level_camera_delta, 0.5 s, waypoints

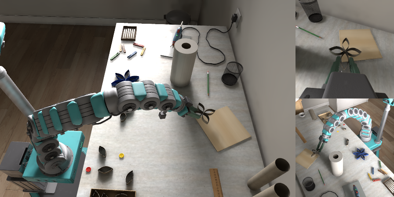R 215 802 507, 66 73 16, 23 1 -97, 25. Camera 895, 0 81 59, 100 0 0

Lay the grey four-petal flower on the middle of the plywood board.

R580517466499519498499
